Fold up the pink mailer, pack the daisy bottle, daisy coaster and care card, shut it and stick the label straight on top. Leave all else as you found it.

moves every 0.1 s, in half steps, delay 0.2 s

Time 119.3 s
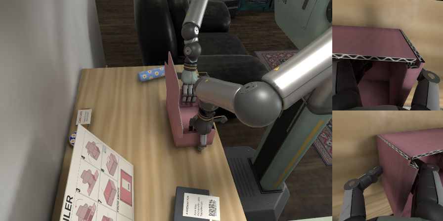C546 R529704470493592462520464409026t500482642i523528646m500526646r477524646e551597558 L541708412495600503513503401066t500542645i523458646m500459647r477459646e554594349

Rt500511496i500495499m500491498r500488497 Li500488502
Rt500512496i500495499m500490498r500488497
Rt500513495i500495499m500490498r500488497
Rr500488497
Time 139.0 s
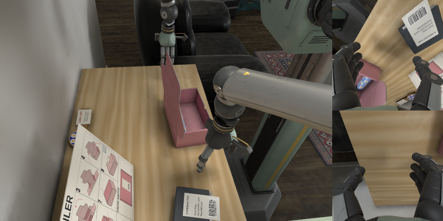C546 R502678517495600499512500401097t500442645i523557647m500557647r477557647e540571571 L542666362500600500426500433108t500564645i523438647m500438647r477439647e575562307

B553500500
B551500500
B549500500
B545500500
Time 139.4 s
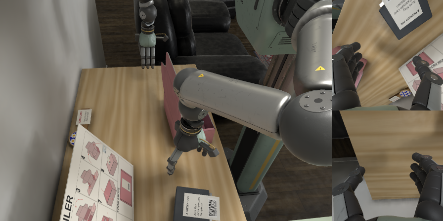C546 R479678514496600499513500401097t500442645i523557647m500557647r477557647e517570569 L519666360500600500426500433108t500564645i523438647m500438647r477439647e552562304

B539500501
B532500500
B525500500
B516500500
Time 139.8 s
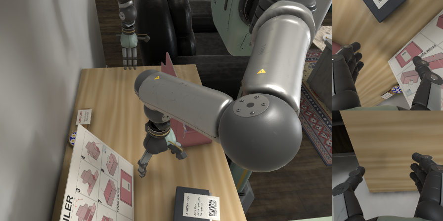C546 R459678512496600499513500401097t500442645i523557647m500557647r477557647e497570566 L499667357500600500426500433108t500564645i523438647m500438647r477439647e533562302

hold
hold
hold
hold
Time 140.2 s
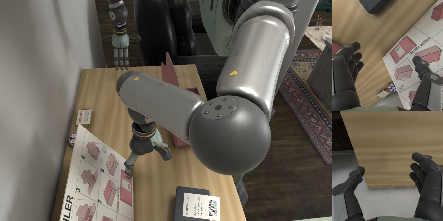C546 R451678511496600499513500401097t500442645i523557647m500557647r477557647e490570566 L491667357500600500426500433108t500564645i523438647m500438647r477439647e525562301

hold
hold
hold
hold
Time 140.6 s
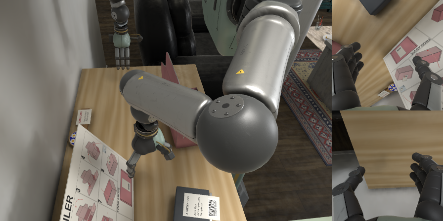C546 R452678511495600499513500401097t500442645i523557647m500557647r477557647e490570565 L492666357500600500426500433108t500564645i523438647m500438647r477439647e526562301

hold
R487504476 L490502544
R470510453 L473506586
R460514446 L463510602
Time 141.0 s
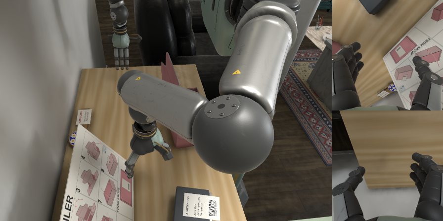C546 R452678511496600499513500401097t500442645i523557647m500557647r477557647e490570566 L492666357500600500426500433108t500564645i523438647m500438647r477439647e525562301

R462514448 L463510602e394508575
R466512446 L469508605e401508585
R469510446 L468508600e414512586
R469510446 L458512591e429514582
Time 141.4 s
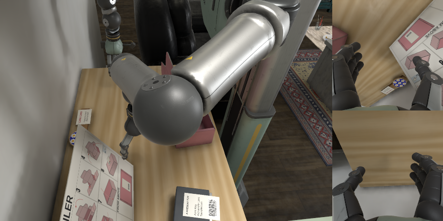C546 R444681500496600499513500401097t500442645i523557647m500557647r477557647e480573555 L484669377501600499426500433108t500564645i523438647m500438647r477439647e502563315

R467510445 L442518581501500501500e441514582
R466510446 L424524562
R467514451 L414530547
R467512451 L407532534
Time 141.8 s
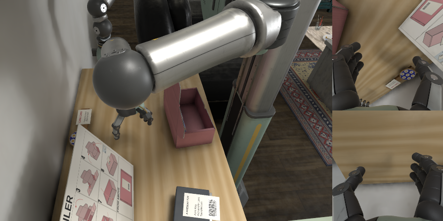C546 R437683489496600499513500401097t500442645i523557647m500557647r477557647e472576543 L476671396500600499426500433108t500564645i523438647m500438647r477439647e485566334

R469510452 L405534527
R470510456 L407532526
R472512458 L405532524
R472512460 L410534517
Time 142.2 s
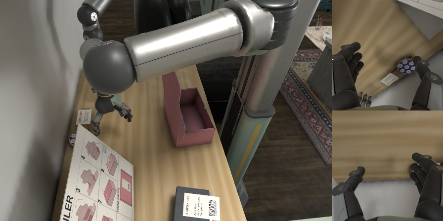C546 R428687477496600499513500401097t500442645i523557647m500557647r477557647e466579532 L453679406501600500426500433108t500564645i523438647m500438647r477439647e479571348

R472512460e484508439 L412534511e485520575
R472512460 L421532503
R476510462 L429528494
R489508477 L460518494
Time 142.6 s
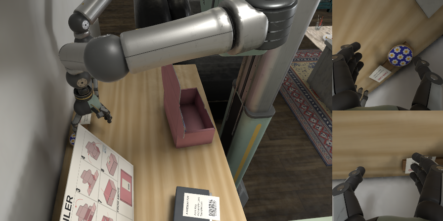C546 R421690468496600499513500401097t500442645i523557647m500557647r477557647e463582520 L432687410501600500426501433108t500564645i523438647m500438647r477439647e474576364

R497500492 L489504497
hold
hold
hold
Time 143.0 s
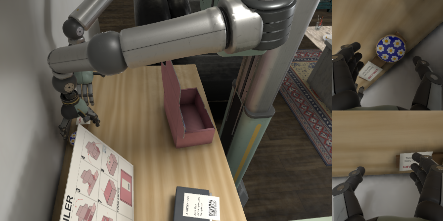C546 R417692463496600499513500401097t500442645i523557647m500557647r477557647e462583512 L422692410500600500426500433108t500564645i523438647m500438647r477439647e474580373

hold
R501500501 L503498497
L506498497
hold
